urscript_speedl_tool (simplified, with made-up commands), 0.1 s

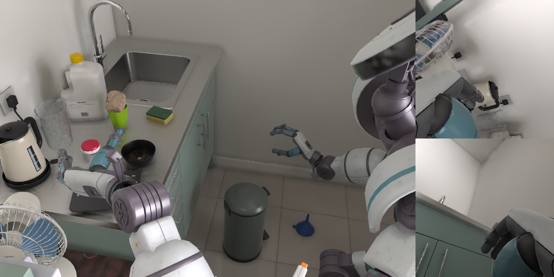R 299 1082 1367, -88 27 39, -11 -92 38, 61, tips 21 17 153, 30 98 154, 6 99 154. L -264 559 692, -13 0 99, 91 -39 13, 119, tips 21 13 152, 30 -130 154, 6 -130 154. Camera 1599, 0 61 79, 100 0 0

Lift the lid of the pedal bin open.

right: speedl(in_tool([0.068, -0.267, -0.020, 0.25, 0.18, -0.61]), a=5)
right: rq_move(125)
right: set_thumb([0.000, 0.000, 0.000])
right: set_index([0.000, 0.000, 0.000])
right: set_middle([0.000, 0.000, 0.000])
left: speedl(in_tool([0.000, 0.000, 0.000, 0.00, 0.00, 0.00]), a=5)
left: rq_move(0)
left: set_thumb([0.000, 0.000, 0.000])
left: set_index([0.000, 0.000, 0.000])
left: set_middle([0.000, 0.000, 0.000])
